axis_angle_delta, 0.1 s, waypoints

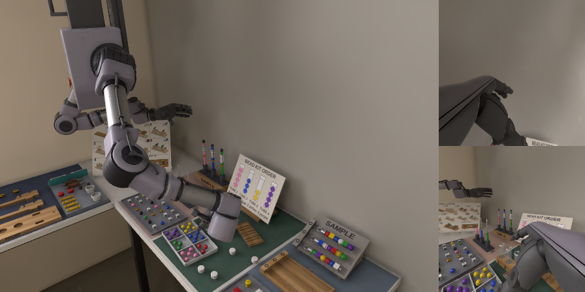R 242 -391 897, -18 66 -73, 75 57 33, 70, tips 15 -12 123, 26 104 125, 5 43 75, -11 40 66, -27 38 59. L 344 108 1104, 40 -89 -22, -88 -30 -37, 96, tips 15 12 123, 26 -105 124, 5 -106 125, -16 -106 121, -40 -102 103. Base. Camera -98 -1221 1560, 39 82 -41, 90 -44 -3

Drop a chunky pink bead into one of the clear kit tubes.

right position: -0.6 -0.2 -0.4; rotation: -0.59 -0.48 0.65 4.9; gripper: 5.0; thumb: -0.1 1.7 0.2; index: -0.1 -1.1 0.0; middle: 0.0 0.0 -0.1; ring: 0.0 0.0 0.0; little: 0.0 0.0 0.0
left position: 0.0 0.0 0.0; rotation: 0.84 -0.52 0.10 0.3; thumb: 0.0 0.0 0.0; ring: 0.0 0.0 0.0
base: 0.0 0.0 0.0
